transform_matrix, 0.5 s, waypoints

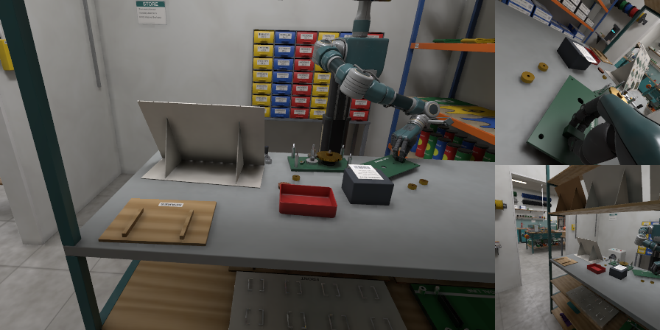R 478 73 39, 10 -16 -98, 50 -85 18, 10, tips 15 37 123, 25 62 126, 6 62 126, -10 42 57, -22 42 51. Base. Camera 1533 -607 455, -92 6 -39, 5 100 2
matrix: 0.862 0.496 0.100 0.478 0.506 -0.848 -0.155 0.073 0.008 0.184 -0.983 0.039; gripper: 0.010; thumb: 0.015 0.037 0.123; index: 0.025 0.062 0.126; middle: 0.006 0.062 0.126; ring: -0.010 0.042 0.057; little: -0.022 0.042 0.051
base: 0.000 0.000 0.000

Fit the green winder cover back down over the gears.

matrix: 0.863 0.495 0.105 0.478 0.506 -0.847 -0.163 0.073 0.008 0.194 -0.981 0.052; gripper: 0.000; thumb: 0.019 0.066 0.109; index: 0.021 0.045 0.119; middle: 0.005 0.044 0.117; ring: -0.011 0.043 0.056; little: -0.022 0.042 0.050
